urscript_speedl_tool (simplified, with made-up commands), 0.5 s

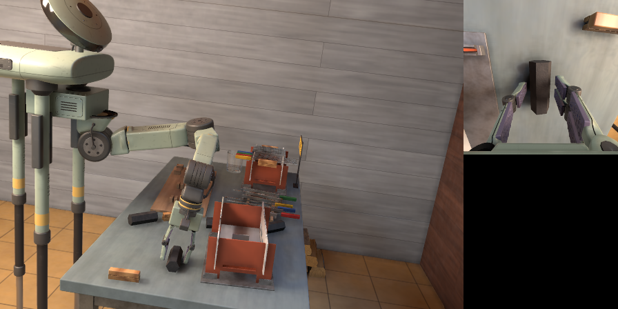R -90 628 1188, -17 98 0, -98 -17 0, 51. Base. Camera 659, 3 26 96, 99 -11 0

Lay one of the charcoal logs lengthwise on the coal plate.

speedl(in_tool([0.000, 0.002, -0.013, 0.00, 0.00, 0.00]), a=5)
rq_move(194)
set_base([0.000, 0.000, 0.000])
